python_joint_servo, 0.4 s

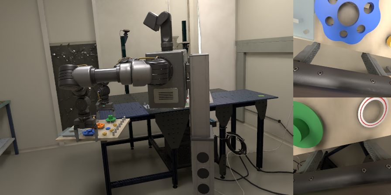R joints 91 29 -111 92 -71 0 58, 544 -244 96, 0 -2 -100, 100 8 -1, 101. L joints 93 14 -113 95 -69 1 -95, 514 125 95, 0 2 -100, -100 -8 0, 102. Torso joints 782. Base. Camera -111 1269 574, 22 -95 -20, -98 -21 -7
right.servo_j([1.595, 0.501, -1.939, 1.604, -1.236, 0.001, 1.020])
right.gripper.move(0.101)
left.servo_j([1.615, 0.244, -1.976, 1.650, -1.196, 0.009, -1.661])
left.gripper.move(0.102)
torso.move(0.782)
base.move(0.000, 0.000, 0.000)

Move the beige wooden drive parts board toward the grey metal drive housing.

right.servo_j([1.596, 0.498, -1.914, 1.625, -1.212, 0.016, 1.039])
left.servo_j([1.616, 0.242, -1.949, 1.662, -1.166, 0.005, -1.638])
base.move(0.008, 0.000, -0.017)
